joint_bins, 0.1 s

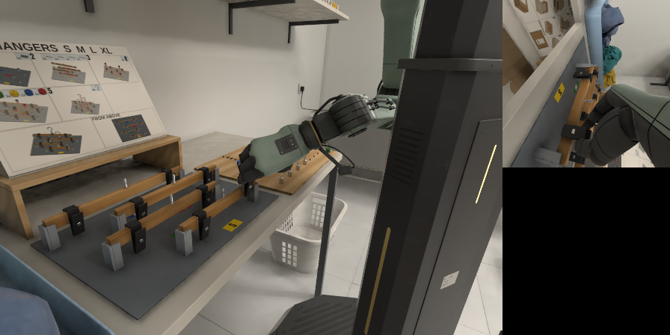R joints -116 -32 127 -53 -62 2, 129 317 91, 74 25 -63, -30 95 3, 6, tips 20 38 148, 21 72 150, 8 54 76, -13 52 67. Torso joints 683. Base. Camera -430 551 346, 86 -37 -36, -39 -92 2

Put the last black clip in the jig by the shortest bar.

128 128 126 127 130 129 0 128 128 128 128 128 128 128 128 128 128 128 128 128 128 128 128
